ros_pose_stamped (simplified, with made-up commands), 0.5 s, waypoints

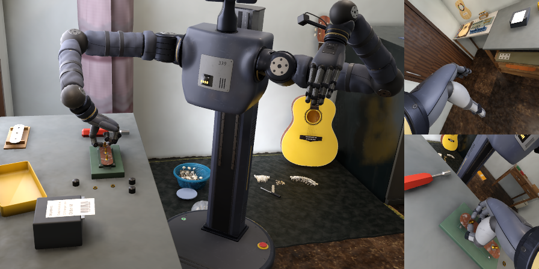R 431 -235 38, 0 0 -100, -83 55 0, 7, tips 18 31 107, 18 62 108, 6 44 67, -10 40 59, -22 41 53. L 374 410 346, 0 0 -100, -100 0 0, 96, tips 15 12 123, 21 -106 124, 4 -106 125, -13 -107 122, -28 -104 102. Camera 1607 669 740, -83 -39 -40, -45 89 6
right_pose: {position: {x: 0.4309, y: -0.2354, z: 0.0380}, orientation: {x: 0.473, y: -0.881, z: 0.001, w: 0.001}}
right_gripper: {position: 0.0066}
right_thumb: {thumb_x: 0.0176, thumb_y: 0.0312, thumb_z: 0.1067}
right_index: {index_x: 0.0179, index_y: 0.0619, index_z: 0.1076}
right_middle: {middle_x: 0.0065, middle_y: 0.0437, middle_z: 0.0674}
right_ring: {ring_x: -0.0096, ring_y: 0.0402, ring_z: 0.0594}
right_little: {little_x: -0.0219, little_y: 0.0407, little_z: 0.0530}
left_pose: {position: {x: 0.3743, y: 0.4105, z: 0.3457}, orientation: {x: 0.707, y: -0.707, z: 0.000, w: 0.001}}
left_gripper: {position: 0.0960}
left_thumb: {thumb_x: 0.0150, thumb_y: 0.0120, thumb_z: 0.1231}
left_index: {index_x: 0.0211, index_y: -0.1057, index_z: 0.1242}
left_middle: {middle_x: 0.0040, middle_y: -0.1062, middle_z: 0.1253}
left_ring: {ring_x: -0.0126, ring_y: -0.1069, ring_z: 0.1215}
left_little: {little_x: -0.0282, little_y: -0.1044, little_z: 0.1022}

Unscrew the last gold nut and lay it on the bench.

right_pose: {position: {x: 0.4335, y: -0.2373, z: 0.0374}, orientation: {x: -0.050, y: -0.999, z: 0.002, w: 0.001}}
right_gripper: {position: 0.0063}
right_thumb: {thumb_x: 0.0176, thumb_y: 0.0315, thumb_z: 0.1068}
right_index: {index_x: 0.0176, index_y: 0.0623, index_z: 0.1076}
right_middle: {middle_x: 0.0065, middle_y: 0.0437, middle_z: 0.0734}
right_ring: {ring_x: -0.0096, ring_y: 0.0402, ring_z: 0.0644}
right_little: {little_x: -0.0214, little_y: 0.0393, little_z: 0.0584}
left_pose: {position: {x: 0.3743, y: 0.4102, z: 0.3457}, orientation: {x: 0.708, y: -0.706, z: 0.000, w: 0.000}}
